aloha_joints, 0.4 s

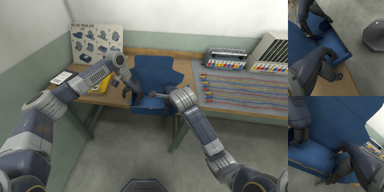R joints 27 32 -53 113 2 -93 41, 508 -116 923, 16 7 -98, 98 -13 15, 96, tips 15 -17 121, 21 108 123, 4 110 123, -13 110 120, -29 107 100. L joints 20 76 -73 65 86 -87 -54, 539 73 909, 3 29 -96, 9 95 29, 56, tips 15 -11 124, 23 -82 126, 6 -82 125, -10 -41 64, -21 -39 58. Torso joints 545. Base. Head 0 48. Camera 112 0 1405, 67 0 -75, 0 -100 0
[0.352, 1.322, -1.266, 1.134, 1.495, -1.520, -0.936, 0.59, 0.015, -0.011, 0.124, 0.023, -0.082, 0.126, 0.006, -0.082, 0.125, -0.010, -0.041, 0.064, -0.021, -0.039, 0.058, 0.471, 0.566, -0.926, 1.980, 0.040, -1.619, 0.719, 1.00, 0.015, -0.017, 0.121, 0.021, 0.108, 0.123, 0.004, 0.110, 0.123, -0.013, 0.110, 0.120, -0.029, 0.107, 0.100, 0.545, 0.000, 0.000, 0.000, -0.001, 0.839]

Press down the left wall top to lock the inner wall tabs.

[0.389, 1.299, -1.238, 1.142, 1.517, -1.512, -0.975, 0.59, 0.015, -0.011, 0.124, 0.023, -0.082, 0.126, 0.006, -0.082, 0.125, -0.010, -0.040, 0.066, -0.021, -0.039, 0.059, 0.470, 0.568, -0.923, 1.971, 0.049, -1.619, 0.718, 1.00, 0.015, -0.013, 0.122, 0.021, 0.109, 0.122, 0.004, 0.107, 0.124, -0.013, 0.110, 0.119, -0.028, 0.108, 0.099, 0.545, 0.000, 0.000, 0.000, -0.001, 0.836]
